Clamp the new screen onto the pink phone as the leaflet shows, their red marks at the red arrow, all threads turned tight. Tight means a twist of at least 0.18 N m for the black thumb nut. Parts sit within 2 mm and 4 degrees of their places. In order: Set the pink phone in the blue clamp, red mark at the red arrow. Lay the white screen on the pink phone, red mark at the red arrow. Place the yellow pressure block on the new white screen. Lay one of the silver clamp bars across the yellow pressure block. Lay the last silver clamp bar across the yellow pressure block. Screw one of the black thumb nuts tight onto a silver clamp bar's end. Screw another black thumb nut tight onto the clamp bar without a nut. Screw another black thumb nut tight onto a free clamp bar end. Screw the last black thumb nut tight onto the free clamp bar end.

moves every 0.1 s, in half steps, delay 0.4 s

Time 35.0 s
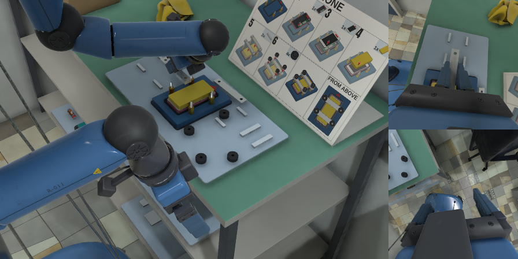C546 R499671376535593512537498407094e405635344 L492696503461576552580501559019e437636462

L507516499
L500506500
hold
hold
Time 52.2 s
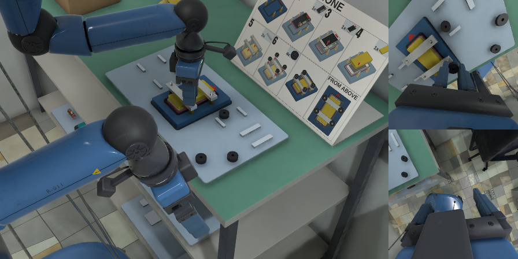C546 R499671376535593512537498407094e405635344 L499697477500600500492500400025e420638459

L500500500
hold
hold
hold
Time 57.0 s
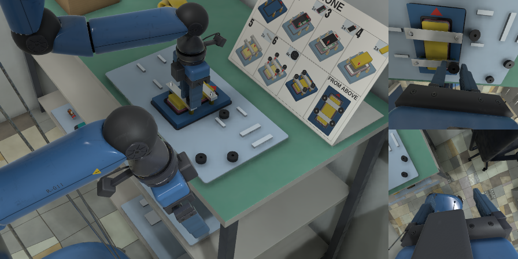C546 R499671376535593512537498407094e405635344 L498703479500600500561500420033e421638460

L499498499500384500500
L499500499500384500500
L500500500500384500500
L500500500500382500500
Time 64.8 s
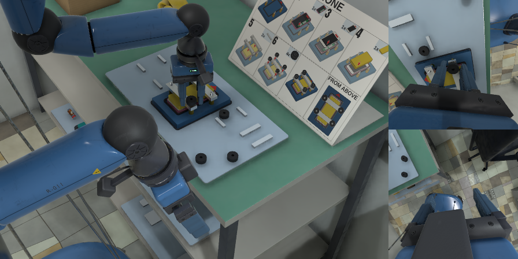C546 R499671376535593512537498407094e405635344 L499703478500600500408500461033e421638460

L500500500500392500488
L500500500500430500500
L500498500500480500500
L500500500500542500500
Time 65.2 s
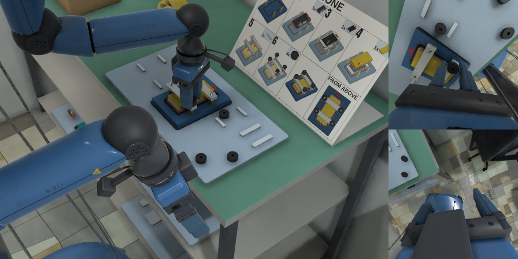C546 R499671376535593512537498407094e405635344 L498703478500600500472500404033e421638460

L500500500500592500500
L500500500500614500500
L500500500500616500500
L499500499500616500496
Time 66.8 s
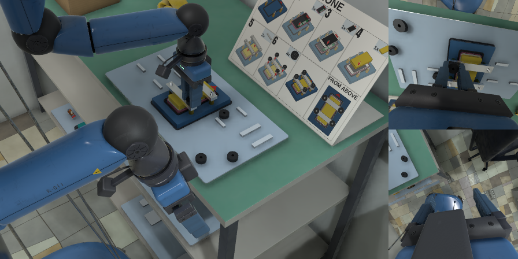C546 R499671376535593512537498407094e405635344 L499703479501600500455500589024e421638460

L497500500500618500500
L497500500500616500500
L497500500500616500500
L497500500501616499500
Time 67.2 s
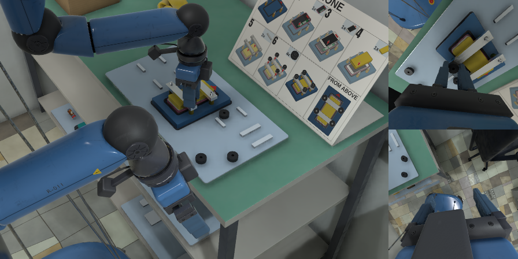C546 R499671376535593512537498407094e405635344 L499703478500600500551500586024e421638460

L499500501501616499500
L499500501500618500500
L499500501500616500500
L499500501500616500500
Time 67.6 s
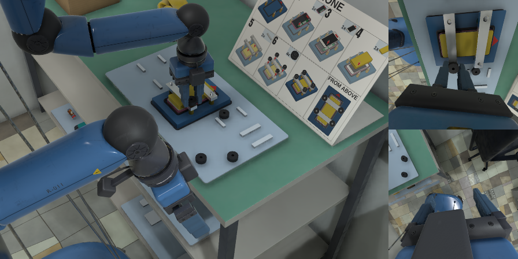C546 R499671376535593512537498407094e405635344 L499703478500600500599500514024e421638460

L499500501500610500510
L499500501500570500509
L500500500500520500500
L500500500500458500500
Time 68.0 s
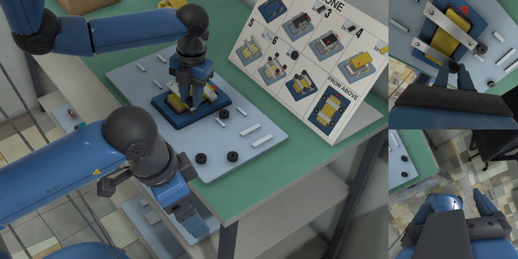C546 R499671376535593512537498407094e405635344 L499703478500600500573500432024e421638460

L500500500500408500500
L500500500500386500500
L500500500500382500500
L500498500500384500500
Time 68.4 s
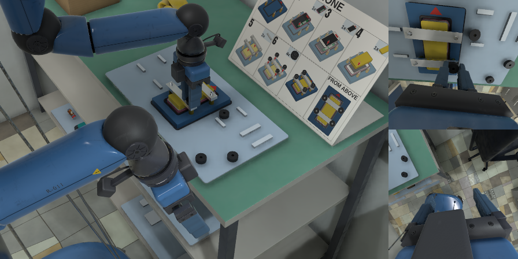C546 R499671376535593512537498407094e405635344 L498703478500600500561500421033e421638460

L500498500500384500500
L500500500500384500500
L500500500500384500500
L500500500500384500500
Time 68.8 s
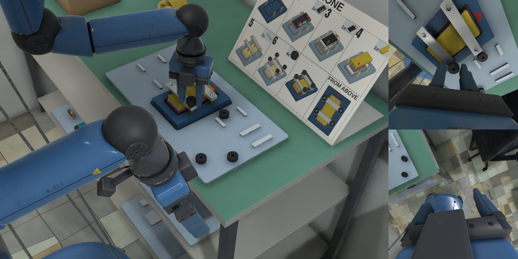C546 R499671376535593512537498407094e405635344 L498703478500600500600500497033e421638460

L500500500500384500500
L500500500500384500500
L500500500500384500500
L500498500500384500500
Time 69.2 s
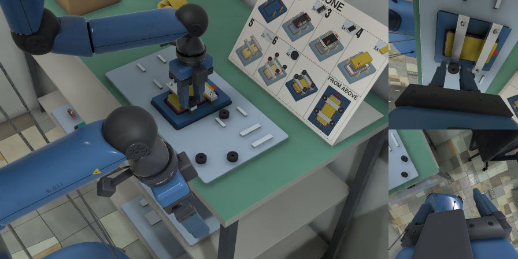C546 R499671376535593512537498407094e405635344 L499703478500600500566500575033e421638460

L500498500500382500500
L500500500500382500500
L500500500500384500500
L500500500499384499500
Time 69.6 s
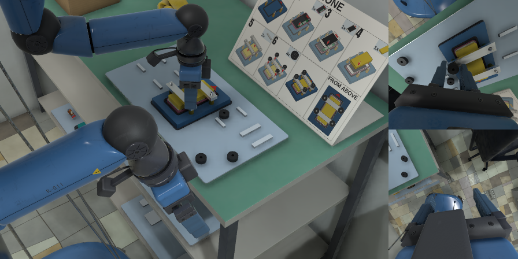C546 R499671376535593512537498407094e405635344 L499703478500600500482500598033e421638460

L500500500499384499500
L500500500500384500500
L500498500500384500500
L500498500500384500500
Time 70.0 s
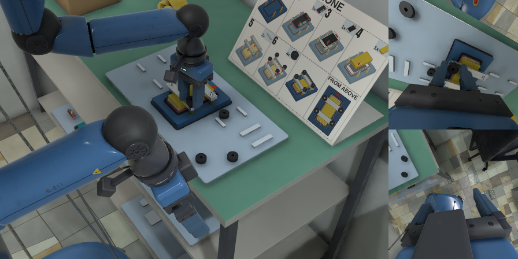C546 R499671376535593512537498407094e405635344 L499703478500600500412500548033e421638460

L499500499500384500500
L500500500500384500500
L500500500500392500500
L500500500500434500500
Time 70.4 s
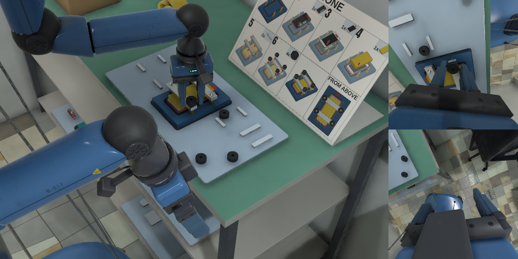C546 R499671376535593512537498407094e405635344 L499703478500600500408500461033e421638460

L500500500500478500500
hold
hold
L500498500500504500488
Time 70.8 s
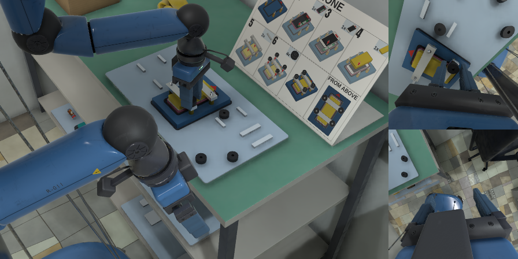C546 R499671376535593512537498407094e405635344 L499703478500600500457500410033e421638460

L500498500500514500500
L500500500500554500500
L499500499500596500500
L499500499500612500500
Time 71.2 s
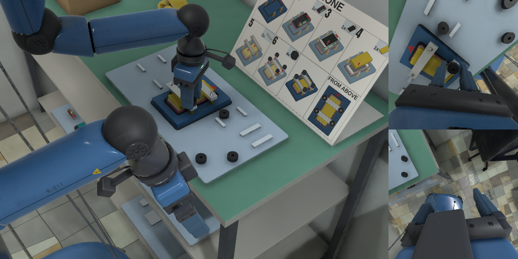C546 R499671376535593512537498407094e405635344 L499703478500600500457500410033e421638460

L499500499500614500500
L499500499500616500500
L499500499500616500494
L497500500500616500500
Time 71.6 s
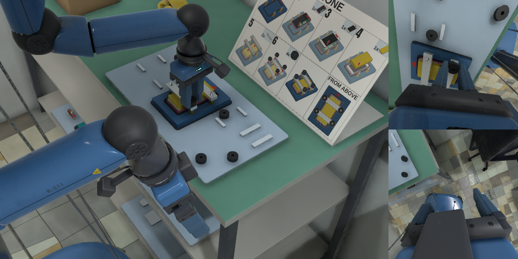C546 R499671376535593512537498407094e405635344 L499703478500600500419500441026e421638460

L497500500500616500500
L499500499500614500500
L499500499500614500500
L499500499500616500500
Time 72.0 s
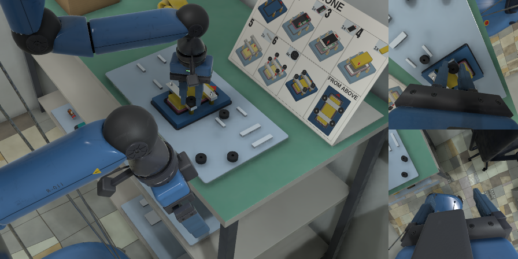C546 R499671376535593512537498407094e405635344 L499703478500600500403500526026e421638460

L497500500500616500500
L497500500500616500500
L497500500500616500500
L499500499501616501500
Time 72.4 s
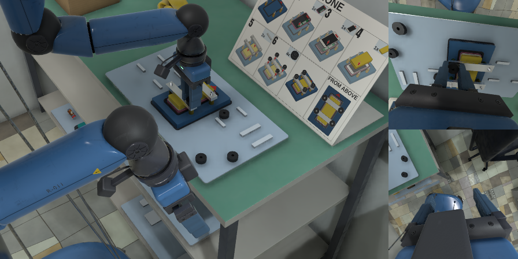C546 R499671376535593512537498407094e405635344 L499703478500600500458500591026e421638460

L497500500501616501500
L497500500500614500500
L497500500500614500500
L497500500500616500500
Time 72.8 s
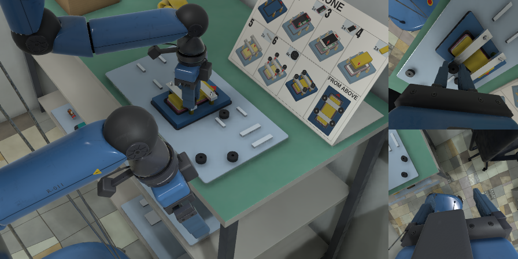C546 R499671376535593512537498407094e405635344 L499703478500600500554500584026e421638460

L497500500500616500500
L497500500500616500500
L499500499500616500500
L499500499500616500500
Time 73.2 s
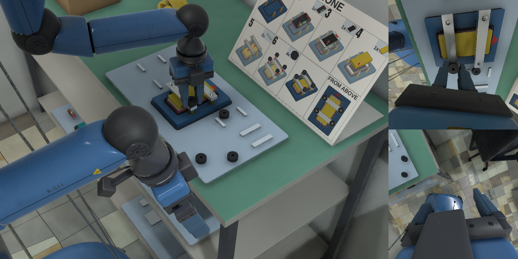C546 R499671376535593512537498407094e405635344 L499703478500600500599500511026e421638460

L497500500500608500510
L497500500500568500507
L497500500500518500500
L497500500500458500500
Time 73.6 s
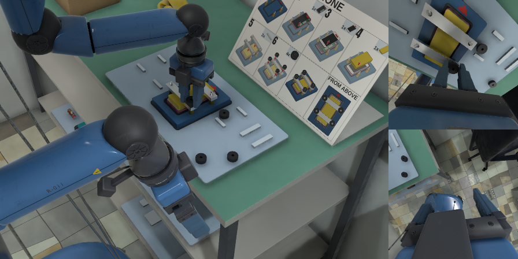C546 R499671376535593512537498407094e405635344 L499703478500600500579500438026e421638460

L499500499500408500500
L500498500500386500500
L501498501500382500500
L501500501500382500500
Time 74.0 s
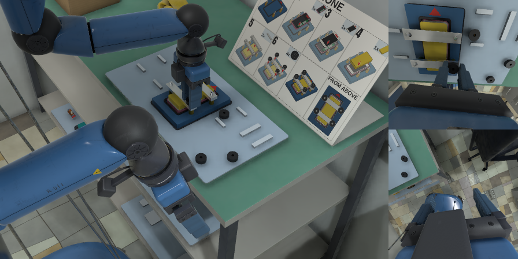C546 R499671376535593512537498407094e405635344 L498704478500600500559500419033e421638460

L500500500500384500500
L500500500500384500500
L500500500500382500500
L500500500500382500500
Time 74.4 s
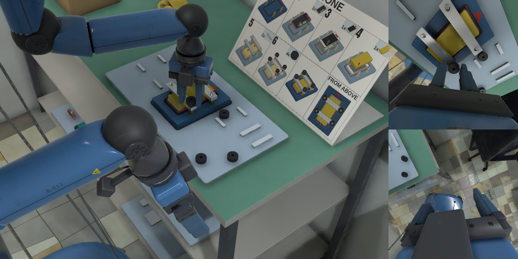C546 R499671376535593512537498407094e405635344 L498703478500600500599500484033e421638460

L500498500500384500500
L500498500500384500500
L500500500500382500500
L500500500500382500500
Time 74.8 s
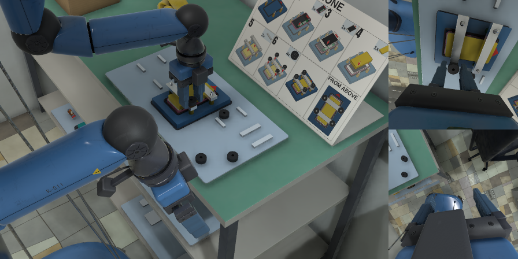C546 R499671376535593512537498407094e405635344 L498704479500600500566500575033e421638460

L500500500500384500500
L500500500500384500500
L500500500500384500500
L500498500499382499500
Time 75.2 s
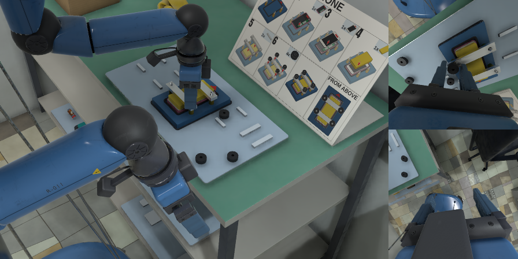C546 R499671376535593512537498407094e405635344 L499703479500600500483500598033e421638460

L499498499499382499500
L499500499500384500500
L500500500500384500500
L500500500500384500500
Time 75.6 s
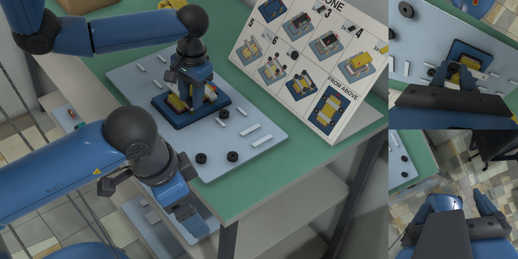C546 R499671376535593512537498407094e405635344 L499703479500600500412500548033e421638460

L500500500500392500485
L500500500500432500500
hold
hold
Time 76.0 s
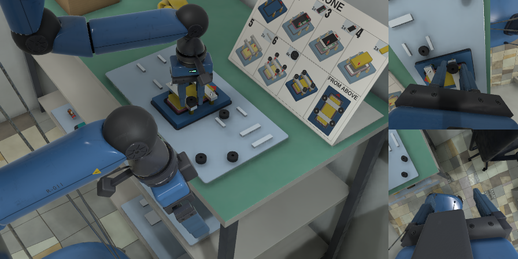C546 R499671376535593512537498407094e405635344 L498703478500600500408500462033e421638460

L499498499500500500500
hold
L499500499500508500500
L499500499500550500490
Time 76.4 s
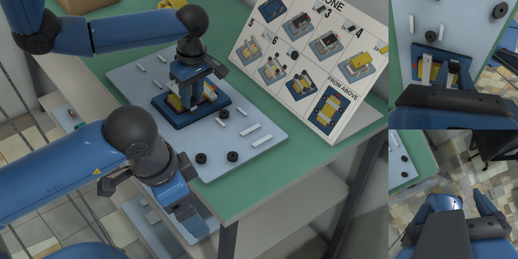C546 R499671376535593512537498407094e405635344 L499703479500600500423500436026e421638460

L499500499500594500500
L499500499500612500500
L499500499500616500500
L499500499500618500500
L499500499500618500500
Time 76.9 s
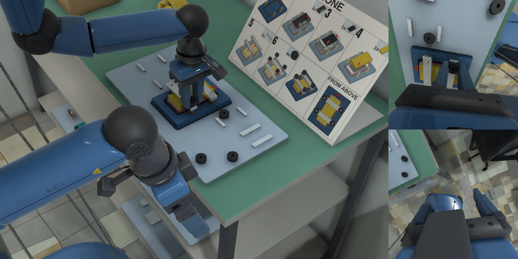C546 R499671376535593512537498407094e405635344 L499704479500600500414500449026e421638460

L499500499500616500500
L499500499500616500500
L497500500500618500500
L497500500500618500500
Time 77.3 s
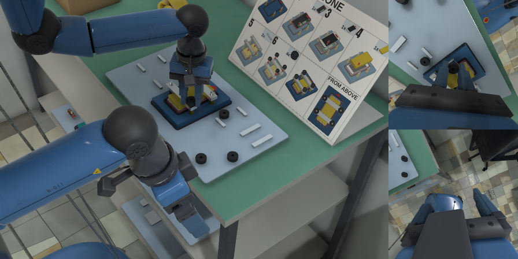C546 R499671376535593512537498407094e405635344 L499704479500600500410500543026e421638460

L497500500500616500500
L497500500500616500500
L497500500500616500500
L497500500500618500500
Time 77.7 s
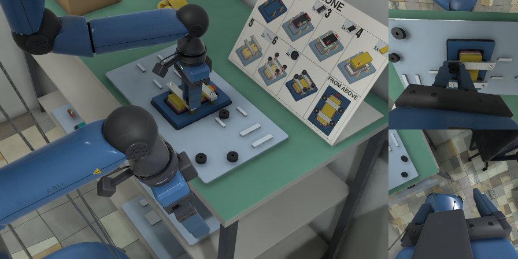C546 R499671376535593512537498407094e405635344 L499704478500600500477500597026e421638460

L497500500500618500500
L497500500500616500500
L497500500500616500500
L497500500500612500500
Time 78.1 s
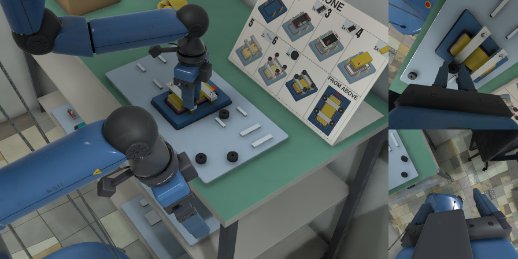C546 R499671376535593512537498407094e405635344 L499704478500600500561500580026e421638460

L499500501500588500500
L499500501500560500500
L499500499500534500500
hold
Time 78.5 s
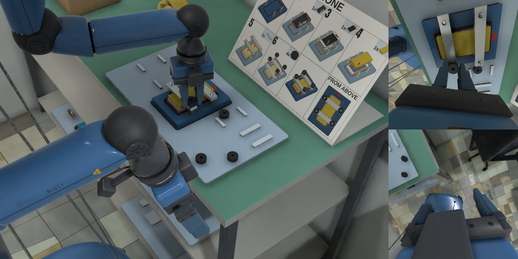C546 R499671376535593512537498407094e405635344 L499704478500600500599500515026e421638460

hold
L497500500500526500500
L497500500500544500512
L499500499500532500500
